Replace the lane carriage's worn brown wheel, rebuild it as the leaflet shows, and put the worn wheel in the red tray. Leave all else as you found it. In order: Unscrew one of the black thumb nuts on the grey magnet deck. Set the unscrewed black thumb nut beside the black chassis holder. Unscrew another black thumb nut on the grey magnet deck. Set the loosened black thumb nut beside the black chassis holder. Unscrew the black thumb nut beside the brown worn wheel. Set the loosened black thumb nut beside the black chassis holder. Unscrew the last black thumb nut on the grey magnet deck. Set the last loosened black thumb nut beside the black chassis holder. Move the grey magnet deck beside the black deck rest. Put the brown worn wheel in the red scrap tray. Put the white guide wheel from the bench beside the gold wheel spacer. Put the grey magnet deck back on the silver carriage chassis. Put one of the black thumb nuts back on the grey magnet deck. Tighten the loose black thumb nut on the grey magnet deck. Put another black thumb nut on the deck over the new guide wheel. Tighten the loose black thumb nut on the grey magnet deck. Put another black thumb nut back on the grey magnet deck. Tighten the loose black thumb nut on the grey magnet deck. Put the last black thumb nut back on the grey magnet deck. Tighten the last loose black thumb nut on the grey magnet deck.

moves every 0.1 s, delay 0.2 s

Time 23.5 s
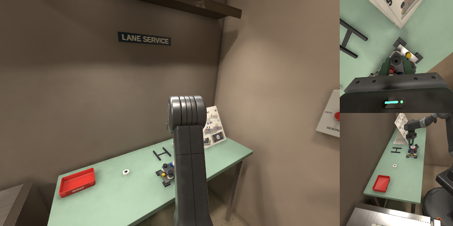C521 R519638418500600500588500453033e510532338

R500499499500559500500
R501499499500559501500
R500499499500559501500
R500499499500559500500
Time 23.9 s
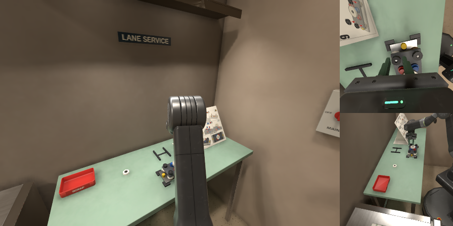C521 R519638418500600500518500402033e510532338

R500500499500559500500
R501500499500559500467
R501499499500559500500
R500499499500555500500
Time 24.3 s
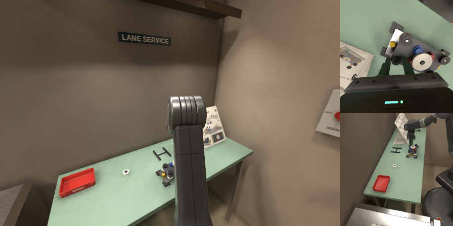C521 R519638418500600500435500424033e510533338

R500499499501534500500
R500499499501507500500
R500499499500476500500
R500499499500452500500
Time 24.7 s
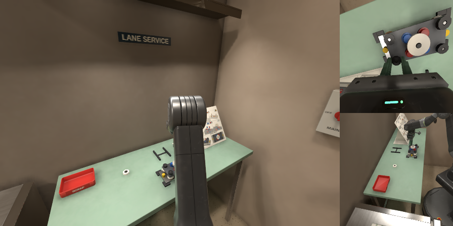C521 R519638418500600500406500465026e510532338

R500499499500443500500
R500499499500442500500
R500499499501441500500
R500499499501441500500
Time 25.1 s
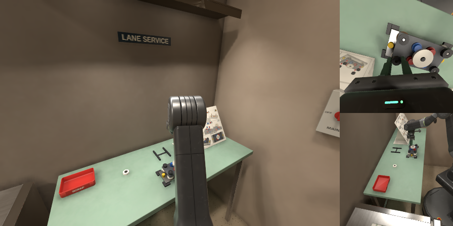C521 R519638418500600500459500409026e510532338

R500499499501441499500
R500499499501441500500
R500499498500441500500
R500499498500441500500
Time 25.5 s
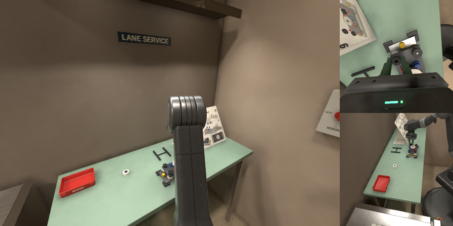C521 R519638418500600500545500411026e510533338

R500499498500442500500
R500499498500442500500
R500499498500441500500
R500499498500441500500
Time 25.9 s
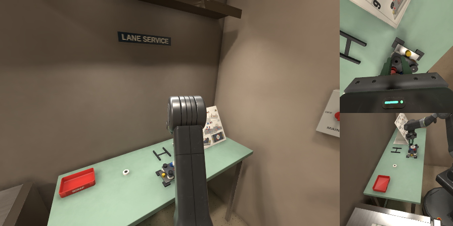C521 R519638418500600500598500479026e510533338

R500499498500441500500
R500499498500441500500
R500499498500441500500
R501499498500441500500
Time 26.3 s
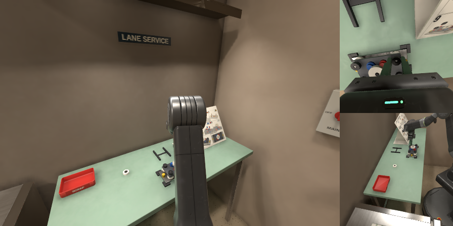C521 R519638418500600500578500563026e510532338

R501499498500442500500
R501499498500442500500
R501499498500441500500
R501499499500441500500
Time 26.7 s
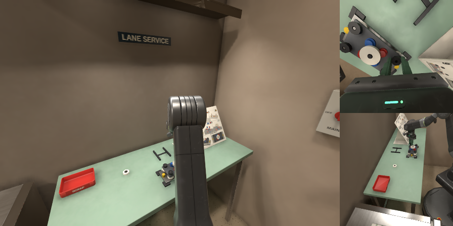C521 R519638418500600500500500600026e510532338

R501499499501441500500
R501499499501441500500
R501499499500441500500
R500499499500445500510
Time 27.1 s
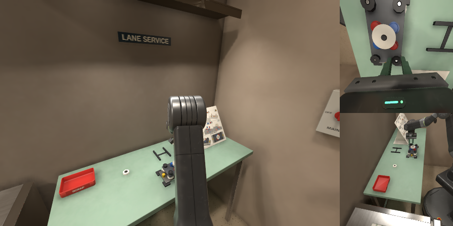C521 R519639419500600500422500562026e510534339

R500499499501465500507
R500499499501487500500
R500499499500497500500
hold
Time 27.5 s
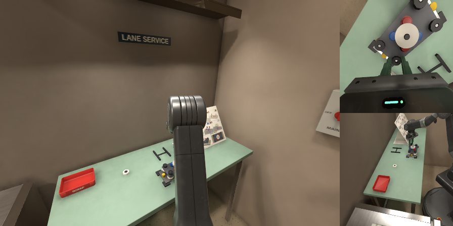C521 R519638418500600500401500514036e510532338

hold
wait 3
R501499499500525500500
R501499499500550500500
R500500499500558500500
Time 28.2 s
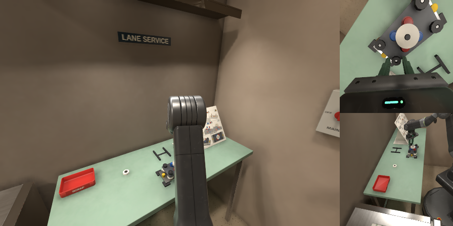C521 R519638418500600500402500518033e510532338

R500500499500558500500
R500499499500559500500
R500499499500559500500
R500499499500559500500
